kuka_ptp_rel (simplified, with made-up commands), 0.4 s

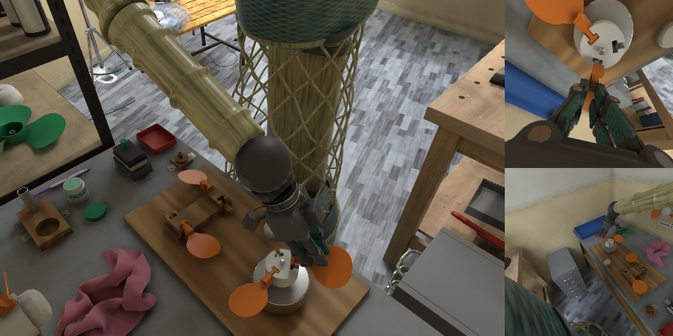R joints 91 -6 65 73 -65 -45 -37, 689 382 168, -11 40 -91, -97 -26 0, 13. Torso joints 830. Base. Camera 1075 487 775, -61 -37 -70, -50 86 -1

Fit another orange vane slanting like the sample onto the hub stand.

PTP_REL {A1 -0.54, A2 0.02, A3 0.32, A4 -0.13, A5 -1.28, A6 -0.02, A7 -0.15}
GRIP(8.4)
SET_torso({t1 -1.8})
